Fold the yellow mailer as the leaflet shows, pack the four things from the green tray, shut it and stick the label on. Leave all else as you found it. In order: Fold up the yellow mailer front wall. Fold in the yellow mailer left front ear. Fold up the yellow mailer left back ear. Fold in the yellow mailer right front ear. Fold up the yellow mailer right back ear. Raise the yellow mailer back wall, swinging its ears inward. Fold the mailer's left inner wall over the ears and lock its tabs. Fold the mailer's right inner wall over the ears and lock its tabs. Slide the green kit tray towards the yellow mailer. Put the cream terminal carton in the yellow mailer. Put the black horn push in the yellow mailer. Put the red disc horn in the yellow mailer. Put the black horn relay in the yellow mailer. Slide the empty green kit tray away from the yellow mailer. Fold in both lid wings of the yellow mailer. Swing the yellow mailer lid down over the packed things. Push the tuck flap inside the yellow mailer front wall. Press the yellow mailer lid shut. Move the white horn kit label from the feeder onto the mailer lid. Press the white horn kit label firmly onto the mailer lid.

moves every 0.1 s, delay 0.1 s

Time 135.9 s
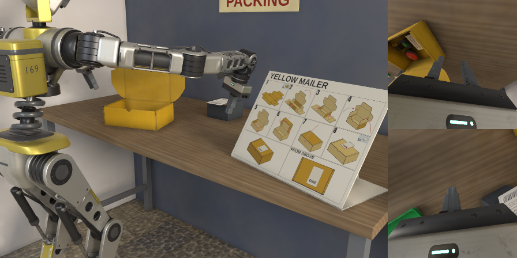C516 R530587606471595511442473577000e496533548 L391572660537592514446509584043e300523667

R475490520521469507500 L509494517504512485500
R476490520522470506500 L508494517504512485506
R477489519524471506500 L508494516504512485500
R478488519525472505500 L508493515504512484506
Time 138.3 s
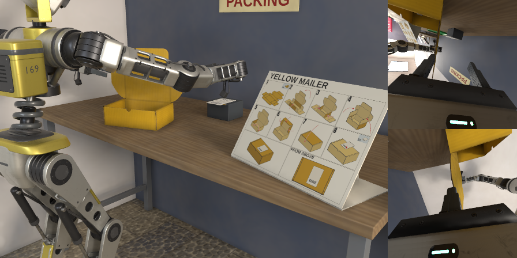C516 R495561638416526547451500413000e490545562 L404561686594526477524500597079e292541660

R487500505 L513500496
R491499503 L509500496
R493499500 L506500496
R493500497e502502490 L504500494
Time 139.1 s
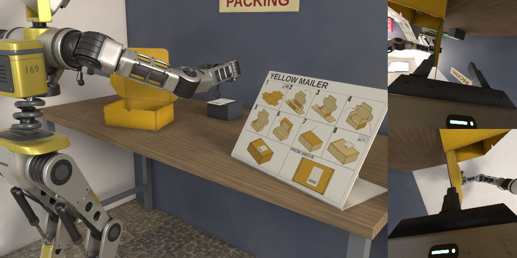C516 R488561637417526548450500414000e491549552 L408560681594526477524500597079e293541660

R485501488 L502501480
R484501489 L503501481
R484501490 L505501482
R483501492 L507501483
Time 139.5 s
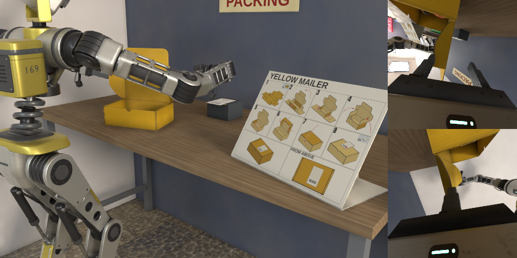C516 R482561631416526548450500413000e491551543 L409561673594526477524500597079e290541659

R483500494 L509500484
R482500496 L511500485
R481500499 L513500486
R481500501 L515500487500500499500
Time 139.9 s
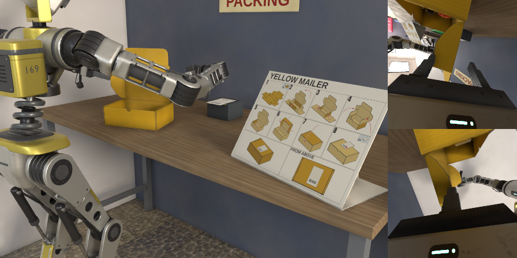C516 R475561629416526548450500413000e491552537 L412561666594526477524500597079e291541659

R483502503499499498500e501497499 L517500488501502497500e513504507
R485503505497498495500 L519501488503504495489
R488503505495498491500 L520501490503506493500
R491504504494498488500 L519501492503506492474
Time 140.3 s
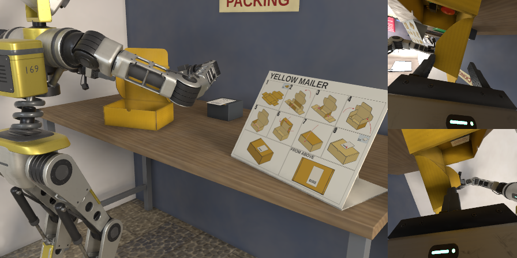C516 R468561630417530546452500413000e491551536 L419561660594523475527497596077e296543662

R495505500494498487500 L517499494504506492500
R497506497494498488500 L515499494506506491481
R498508494494497488500 L511499495508505490500
R498508493494496488500 L506500495510504490476
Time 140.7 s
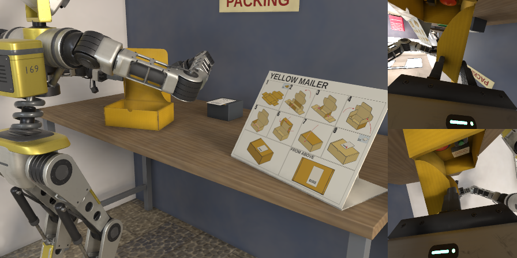C516 R465563630422548540454500411000e493548538 L426560658594513467534487593033e304553661

R498508492494496488500 L502501494512502492500
R498509492495496489500 L498503490513501494495
R497511491495496489500 L496505488514500494500e494505494
R497511491496496489500 L495506488516500494500
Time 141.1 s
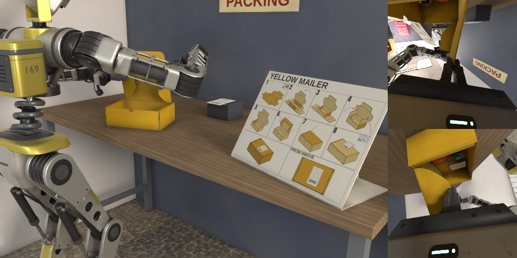C516 R464567627430564531459500409000e494545539 L427561655593507465535469588006e305559658

R497513491496497490500 L495507487517500493500
R497514491496499492500 L495509487518500493500
R497515492497500493500 L495509487517500493500
R497514493498500493500 L495510488516501493500
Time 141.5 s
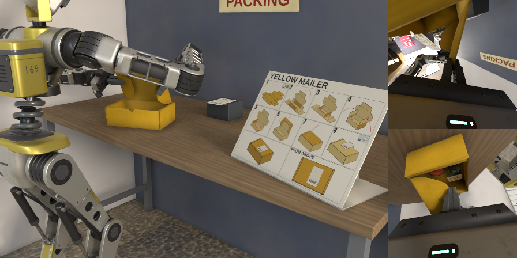C516 R463573623439576524463500407000e494544539 L425564649594506467531446578006e302562655

R497514494498500494500 L496510489515501494500
R501510495498500496500 L497509491513501495500
R513491492 L498506495508501497500
R525471489500500498500
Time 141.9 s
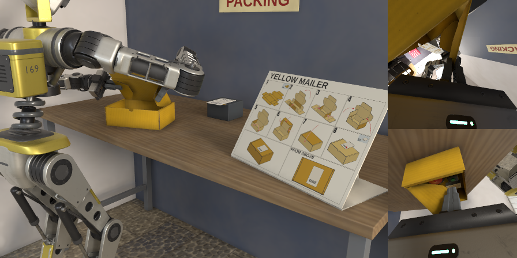C516 R462579620446582521463500407000e494544537 L423568645595505469525428564006e300566650

R526457489502501494500 L500501499
R518454490502501489500
R507452491503502486500
R498451494503503484500e504478503
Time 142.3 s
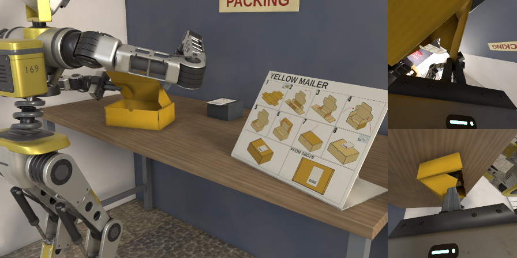C516 R472563615454586523462505408000e496537534 L423569645595505468525426562006e300567649

R487454497503503484500e504478511
R478461502503503484500e503483521
R467478509503503484500
R459494516503502484500
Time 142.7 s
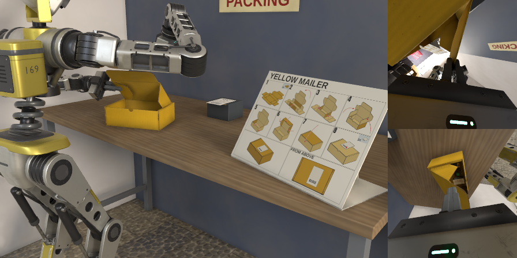C516 R467543614477593529461518410000e497528538 L423569645595505468525426562006e300567649

R455504520503502484500
R455506520504503484500e490481552
R455507520504503485500e486465548
R456506519503502487500e480461548
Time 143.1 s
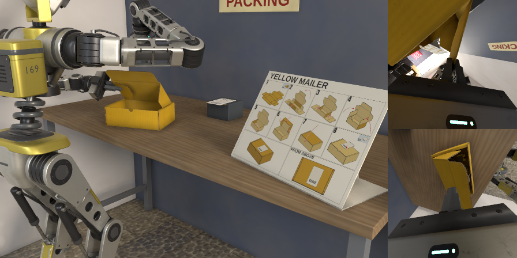C516 R449543622502594534464532413000e495523559 L423569644595505468525426562006e300567649

R463506515502501492500e479472540
R471505511e483488529
R483503507
R492501504
